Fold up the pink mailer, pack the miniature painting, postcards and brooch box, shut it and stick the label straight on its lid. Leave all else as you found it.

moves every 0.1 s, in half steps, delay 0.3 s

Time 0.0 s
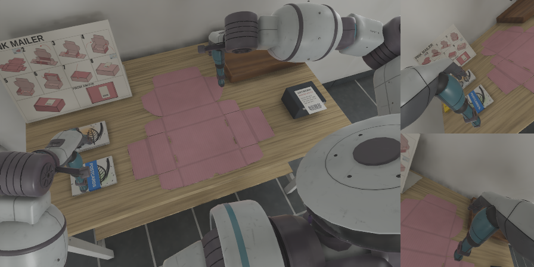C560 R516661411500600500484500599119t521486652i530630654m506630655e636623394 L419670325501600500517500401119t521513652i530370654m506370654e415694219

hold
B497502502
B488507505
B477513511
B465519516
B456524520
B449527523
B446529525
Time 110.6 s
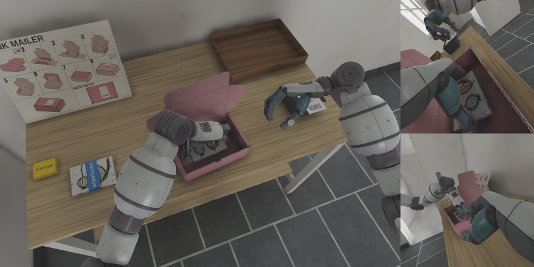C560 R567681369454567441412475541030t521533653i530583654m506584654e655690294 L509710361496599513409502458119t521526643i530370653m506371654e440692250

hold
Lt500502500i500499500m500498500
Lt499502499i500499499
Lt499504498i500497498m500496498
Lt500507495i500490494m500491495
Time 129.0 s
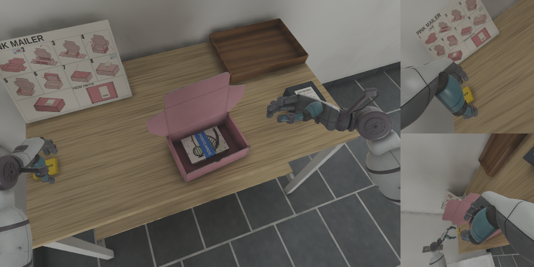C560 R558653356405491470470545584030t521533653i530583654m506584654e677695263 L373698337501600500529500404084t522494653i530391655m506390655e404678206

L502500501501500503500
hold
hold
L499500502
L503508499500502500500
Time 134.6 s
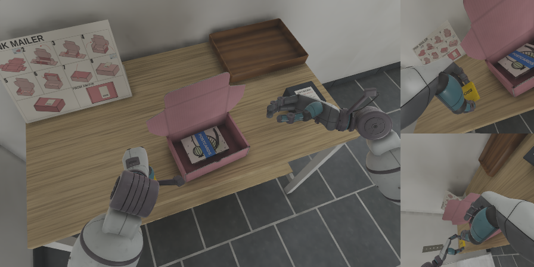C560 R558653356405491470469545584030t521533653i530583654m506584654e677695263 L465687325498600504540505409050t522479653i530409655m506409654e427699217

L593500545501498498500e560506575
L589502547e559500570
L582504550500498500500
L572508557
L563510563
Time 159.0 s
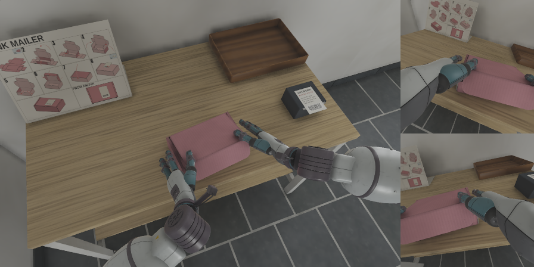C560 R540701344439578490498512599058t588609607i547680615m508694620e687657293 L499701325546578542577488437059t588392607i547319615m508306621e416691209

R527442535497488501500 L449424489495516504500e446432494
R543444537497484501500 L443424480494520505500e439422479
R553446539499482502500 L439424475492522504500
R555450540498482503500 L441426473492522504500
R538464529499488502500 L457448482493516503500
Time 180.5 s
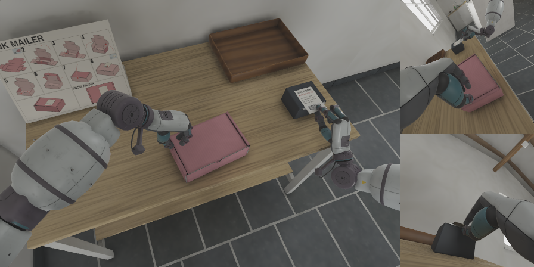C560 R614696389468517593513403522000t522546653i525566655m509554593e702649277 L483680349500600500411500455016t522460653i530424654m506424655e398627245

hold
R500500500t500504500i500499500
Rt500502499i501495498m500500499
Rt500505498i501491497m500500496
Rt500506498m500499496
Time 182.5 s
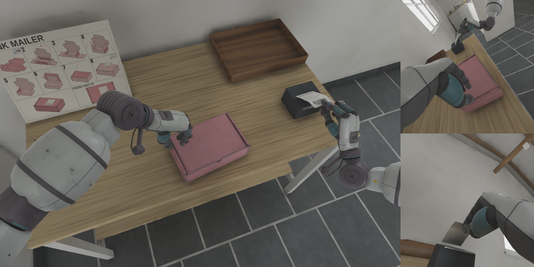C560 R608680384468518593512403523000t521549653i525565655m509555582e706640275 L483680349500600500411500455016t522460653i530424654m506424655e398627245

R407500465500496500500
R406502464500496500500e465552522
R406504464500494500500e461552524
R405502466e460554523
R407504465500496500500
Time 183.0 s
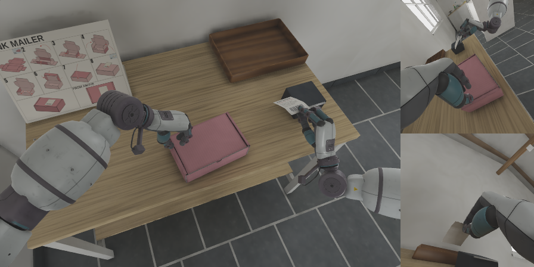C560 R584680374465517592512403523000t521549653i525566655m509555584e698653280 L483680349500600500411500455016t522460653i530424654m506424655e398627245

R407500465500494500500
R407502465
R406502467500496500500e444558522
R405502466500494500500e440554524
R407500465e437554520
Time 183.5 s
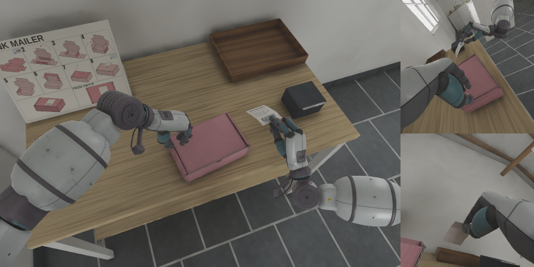C560 R558680364462517591511403523000t521549653i525566655m509555584e685669285 L483680349500600500411500455016t522460653i530424654m506424655e398627245

R409502463500496500500e433556517
R407500465500496500500e428552516
R406502464500494500500e426550515
R406502464500494500500e424548511
R428504474e441538508
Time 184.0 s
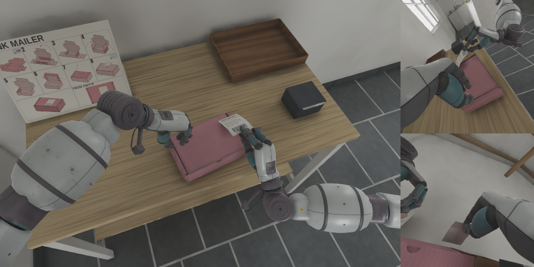C560 R533680355459517590510403523000t521549653i525566655m509555584e667685290 L483680349500600500411500455016t522460653i530424654m506424655e398627245

R466500489
hold
R503498499
hold
Rt502503499m500500501
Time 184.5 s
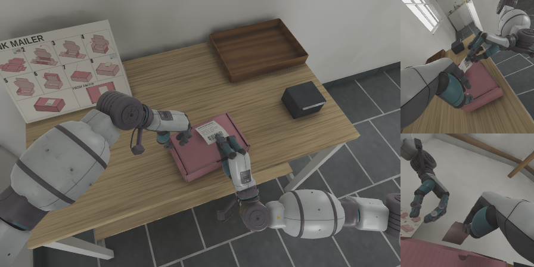C560 R518681349457517589510403523000t521549653i525566655m509555584e655693292 L482680349500600500411500455016t522460653i530424654m506424655e398627245

R500504500 L503502502
R500516500497500498500 L535502517
R498528499491500496500 L572504533e534498556
R501528498483500493500 L591506541e546498571
R503524499478500490500 L590504543e550500571
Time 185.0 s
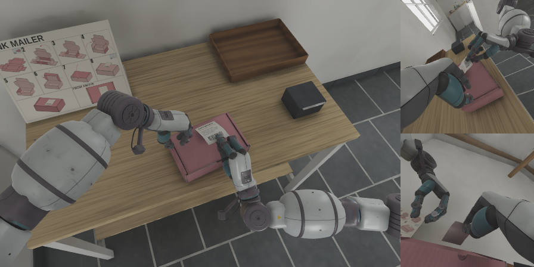C560 R518682349457518588509403524000t522549653i525566655m509555585e655693291 L485680350500600500411500454016t522460653i530424654m506424655e400628247

R502516497475500487500 L586508540e553504568
R499508497475500487500 L581506537e551504560
R499504497481498492500 L550526523e534514536
L517544507e513522509
R500502500498500499500 L498550499e502524497
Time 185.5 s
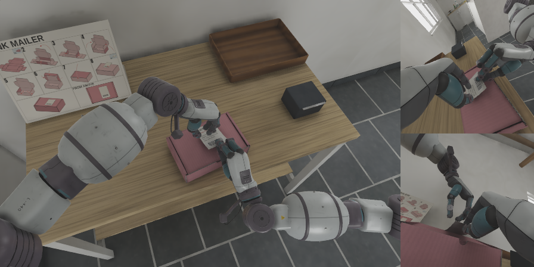C560 R518688348460539583500410543000t522549653i525566655m509555585e657692291 L509682362500600499411500455016t522460653i530424654m506424655e413628265

L497536498
R499500502498500499500 L498528499
L501524498500502500500
L500526500t499500500
R501498498500500500500t500507498 L500530500
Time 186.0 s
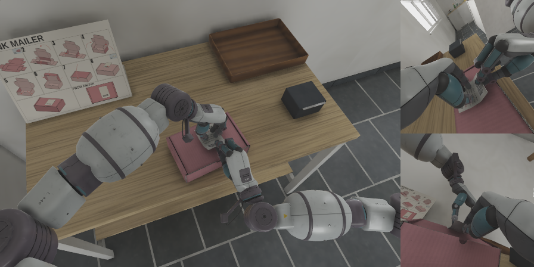C560 R518689348460543581498411546000t522547653i525565655m509555585e657691292 L511692362500600500411500455016t522460653i530424654m506424655e415633266

Rt500509497m500500499 L500532500t499499500m500499500
R500498500t501510497i501497499m500500498
Ri500496499m500500497 Lt498498500
Rt502510497i501495499m500500497 Lm499498501
R501498503498500499500t501508498i500496499 L498530499
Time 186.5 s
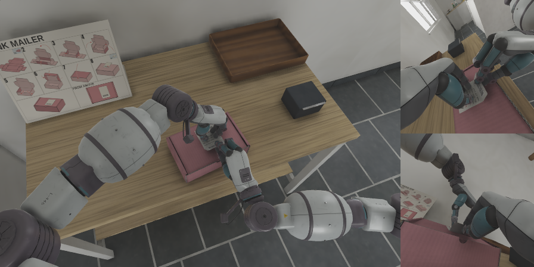C560 R518689348460543581498412547000t522546654i525565655m509555584e657691292 L511692362499600500411499455016t522461653i530424654m506425654e416633267

R499494504491500496500t500502499i500499499m500500501 L498528499
R499492509486500493500t500499500i500501500m500500502 L497526501
R498492510481500492500i500502500 L499526502t499498500m500498501
R498494510480500491500t500500499i500505501
R498494510480500491500t500500499i499507501e493482524
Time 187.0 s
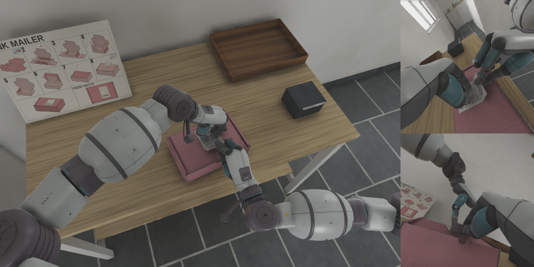C560 R518688348461549578496414552000t522545654i525563654m509555583e657690293 L511692362499600499411499455016t521461653i530424654m505425654e416633267

R498494510478500490500t500498500i499508500
R498496510475500487500t500495500i498514500m500500503 Lm501498501
R498498506473500486500t499494500i498512500m500499506 Lt498497499m501497501
R502498501473500486500t499494499i499508500m500500507
R505498493476500488500m500500503e491482523
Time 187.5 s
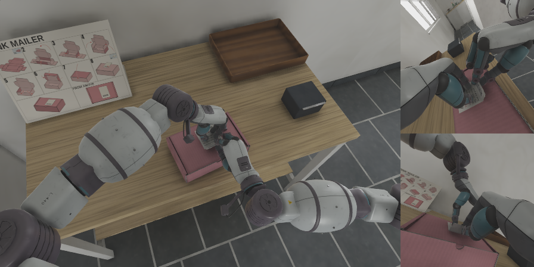C560 R517687350467567566488427568000t522542654i525568655m509555584e655686299 L511692362499600499411499455016t522461653i530424654m506424654e416633267

R509496484486500493500m500500503e500486514
R514492473492500497500t499501499m500500502
R516490467496500499500t499501499 Lm499497502
R513490470496500499500t500502500m500500502 Lt497499500m499498501
R506500487497500498500t500503500m500500501 Lt498496499i500503499m500501500
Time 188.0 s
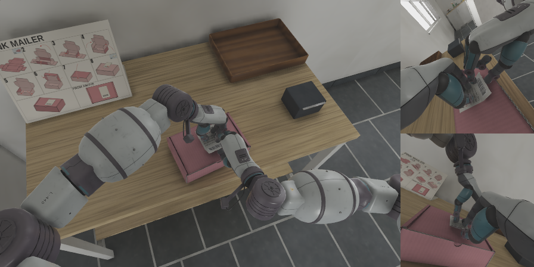C560 R519688347473580554482440578009t522536653i524576655m509554591e653683302 L512693362500600499411499455013t524458653i530425654m507424654e416633267

L496524502t499493498i500505498m500502499
Rt500502500 Li500505499
hold
Rt500501501
hold
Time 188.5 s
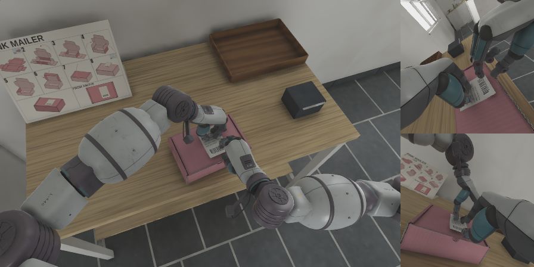C560 R521687342474581553482442579006t521539653i524576655m509554593e654683302 L511693362500600500411499455009t524456652i530429653m506425653e416633267

R501504506
R500504507 Lt498497500i500499500m500500501
R501504506 Lt498498500i500498500
Lt498499500
Lt498500500i500498501m500499501
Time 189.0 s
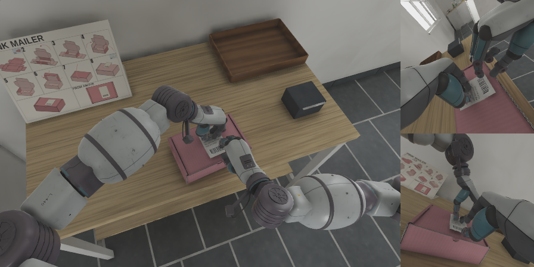C560 R521687343474581553482442579005t521540654i524576655m509554593e654683302 L511693362499600499411499455008t524456652i530430653m506426653e416633267

Lt498501500i500498501
R508502506503502502500t500497500i499503500 L499518502m500498501
R528498509514504507500t500495500i499505500e533494484 L499506502t498502501i500497501m500497501
R543496508522506510500e549492471 L499494504t498504501i500495501m500496501
R549494507525506510500e553492466 L499482509t498505501
R549490510525508510500e549490468 L497482515501502498500
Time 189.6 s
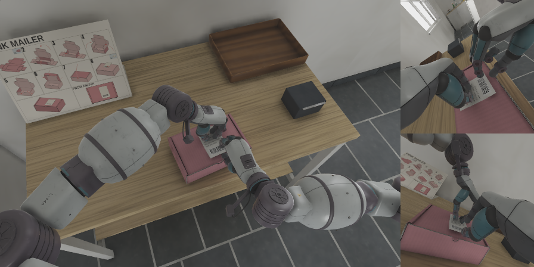C560 R523687343473579555484440578007t521539654i523577655m509554593e658683300 L511693362500600499411499455009t524456652i530428654m506427653e416633267

R551488521520510509500t500496500i499504500 L492498521500504500500
R553488532515510506500t500493500i499507500 L491514523500504500500
R554488545512512504500t500490500i499510500 L495524514
R556488549510512502500t500488500i499511500e532474493 L501522503
R555484550510514502500i499509500e531470497 L501514498e500498500
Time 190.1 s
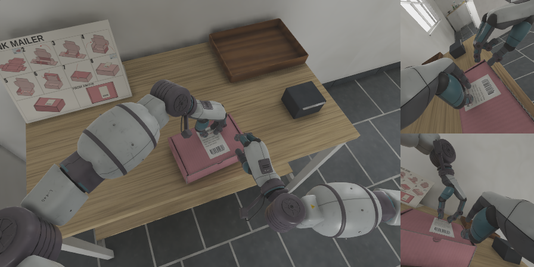C560 R536683348472564572495424565014t521534654i523583655m509554593e670679292 L510690366500600500410500457018t522461653i530423655m506423654e417633268

R555484550510514502500e528474495 L500506500t499502500i500498500m500498500
R556486553509514504500e525478493 L500490500m500497500
R545490544508510503500e519484494 L505480489t500503500
R522492520506506502500e508492498 L517482465t500501500m500499500
L524496444
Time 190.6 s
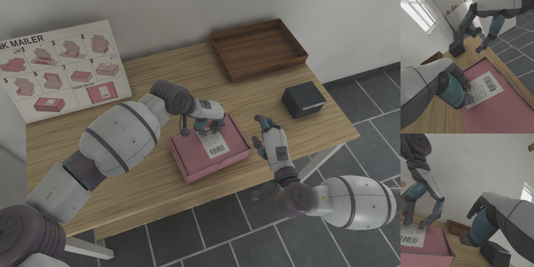C560 R551679362479556580504418558034t521521654i521596655m509554593e679672290 L510692367500600500409500458019t521462653i530422654m506422654e418633269

L525500439
L523502446
L522506454e487498486
L516514467
L507522483
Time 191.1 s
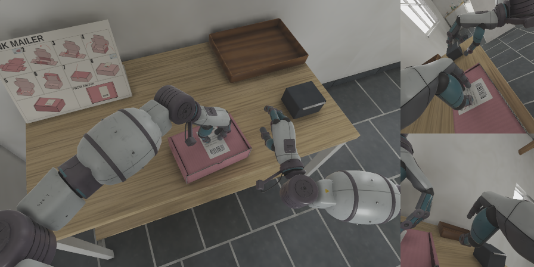C560 R556677366481552583508417555034t521521654i521596655m509554593e680671290 L515689356500600500409500457022t521463653i530421655m506420654e413632264

L501524496
hold
L499502502t500502500i500498500m500499500
L499486502t500502501
L500476500
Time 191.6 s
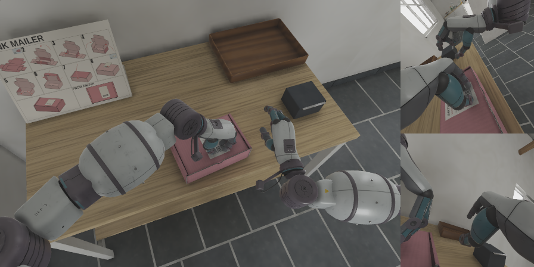C560 R556677366481552583508416554034t521521654i521596655m509554593e680671290 L517693350500600500410500457022t522463653i530421655m506420654e412633263

L500482500
hold
L502500501
hold
hold
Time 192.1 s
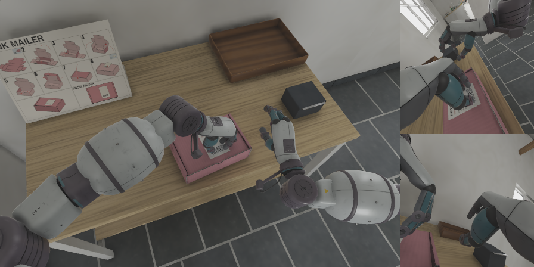C560 R556677366481553583508417555034t521521654i521596655m509554593e680671290 L517690350500600500409500457026t521465654i530419655m506420654e412632263

hold
R499498497
R501498496
hold
hold
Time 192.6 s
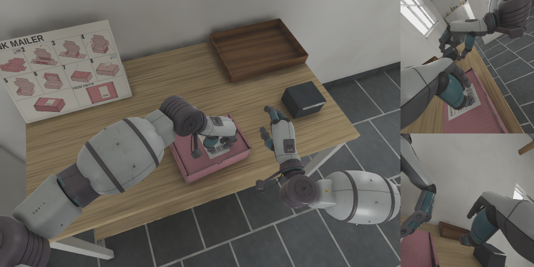C560 R556677366481553583508417555034t521521654i521596655m509554593e680671290 L518690350500600500409500458026t521465654i530419655m506420654e412632263

L474478492501494498500m500499500
L447458482503488495500t500504499i500496500m500496500e457476450
L422456475505484493500t500507499i500493500m500492500e441476427
L411466470506482492500t500510499i500490500m500490500e440486415
L407472472506480492500t500511500i500489500m500489500e441494406
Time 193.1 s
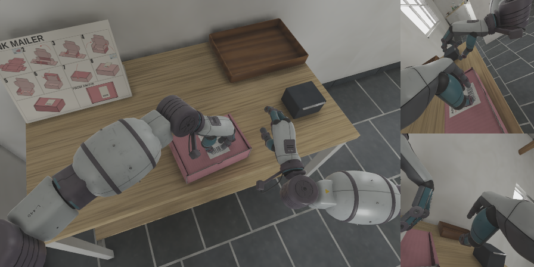C560 R556677366481553583508417555034t521521654i521596655m509554593e680671290 L512685349502600501411502454027t521466654i530418655m506418654e407629258

L407472472506480492500t500512500i500489500m500489500e448490406
L410474472504482491500i500492500m500492500e453488406
L410472472503482492500i500495500
L408472471505480493500
L415474472505482493500
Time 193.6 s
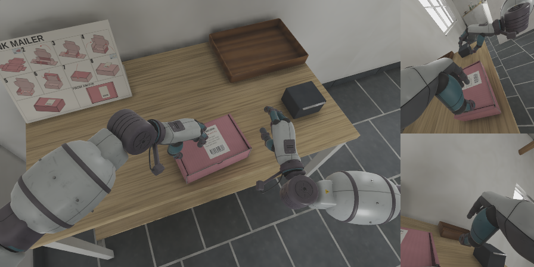C560 R556677365481553583507417555034t521521654i521596655m509554593e680671290 L488677341509599508422512439058t521481653i530403655m506403654e393626233

L448486484503488495500
L483496496
L501500503
hold
hold
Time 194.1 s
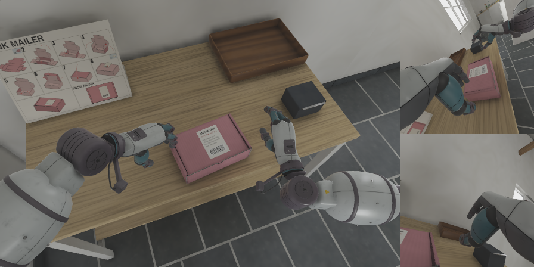C560 R556677365481552583507416554034t521521654i521596655m509554593e680671290 L471671335513598513431518430061t521483653i530401655m506401654e387625215

hold
L498500499
L498500499
hold
hold
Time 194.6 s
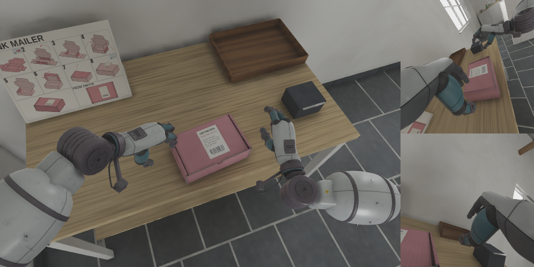C560 R556677365481553583508417555034t521521654i521596655m509554593e680671290 L472671336512598513431518430062t521483653i530401655m506401654e387625216

hold
hold
hold
hold
hold
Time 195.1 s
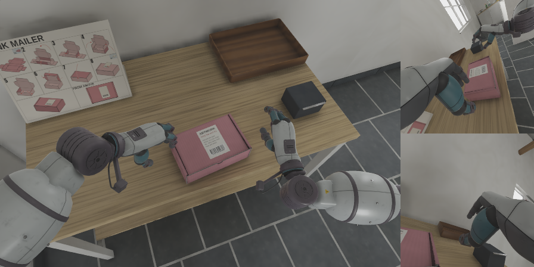C560 R556677365481553583508417555034t521521654i521596655m509554593e680672290 L471671336512598512431517430062t521483653i530401655m506401654e387624215

hold
hold
hold
hold
hold
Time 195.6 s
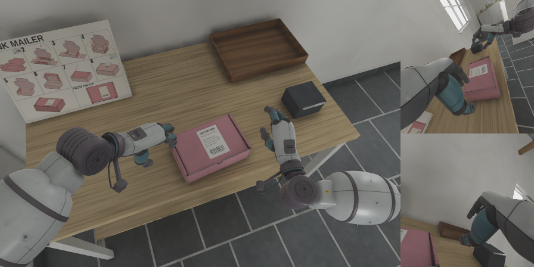C560 R556677365481553583508417555034t521521654i521596655m509554593e680672290 L471671336512598512431517430062t521483653i530401655m506401654e387624215

done
